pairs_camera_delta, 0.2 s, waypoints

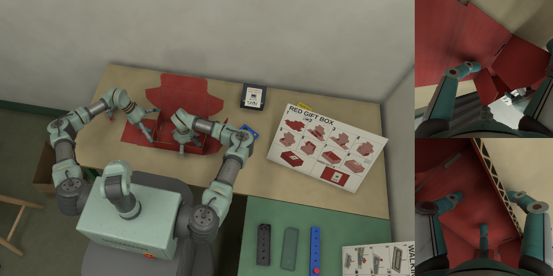R -108 30 1563, -1 46 89, -94 30 -17, 86, tips 0 -51 147, 44 26 147, -44 25 147. L -273 -43 1584, 54 60 59, 59 -77 24, 139, tips 0 106 130, 13 -8 147, -97 -55 127. Base. Camera 2163, 0 -48 -88

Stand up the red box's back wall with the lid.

R: position x=+0 y=+7 z=+11 rotation rx=-1.3 ry=+0.1 rz=-0.1 grip=+5 thumb thumb_x=+0 thumb_y=+0 thumb_z=+1 index index_x=-1 index_y=+0 index_z=+0 middle middle_x=-10 middle_y=+3 middle_z=+1 | L: position x=+4 y=+7 z=+7 rotation rx=+8.4 ry=-1.6 rz=-2.0 grip=-1 thumb thumb_x=+0 thumb_y=-2 thumb_z=+3 index index_x=+0 index_y=+0 index_z=+0 middle middle_x=+0 middle_y=-1 middle_z=-1 | base forward=+0 left=+0 turn_left=+0.0
